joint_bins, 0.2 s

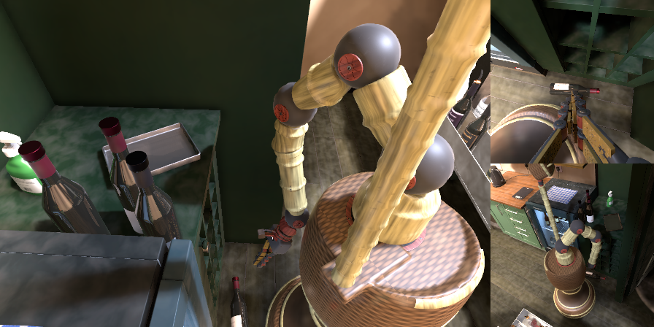R joints -13 44 86 65 135 35 -16, 286 177 437, 8 43 -90, 95 -31 -6, 0. Torso joints 182. Camera -169 503 1545, 61 -35 -71, -51 -86 -1

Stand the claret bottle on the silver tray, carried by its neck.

128 129 128 128 128 128 128 0 115
